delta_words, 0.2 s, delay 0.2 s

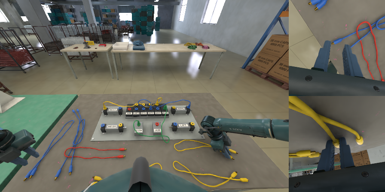R 448 571 204, 55 70 -46, 64 0 77, 11. L -456 435 141, 0 100 0, 62 0 79, 24. Base. Head -2 39. Camera 586, 0 63 78, 100 0 0

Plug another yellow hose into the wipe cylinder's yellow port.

R left 1 up 18 near 1 tipaway 0 close 11 L right 0 B500500500 E500500
